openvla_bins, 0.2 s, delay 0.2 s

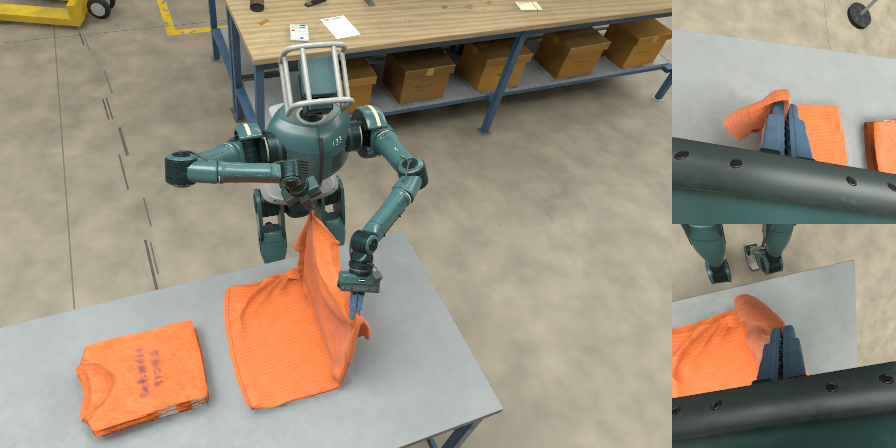R -84 -56 1691, 21 42 88, 90 -44 -1, 2. L 52 256 1491, -12 98 13, -96 -8 -26, 3. Base. Camera 2407, 9 -64 -76

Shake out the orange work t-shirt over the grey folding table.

140 133 141 127 128 128 1 139 133 140 131 130 125 1 128 128 128
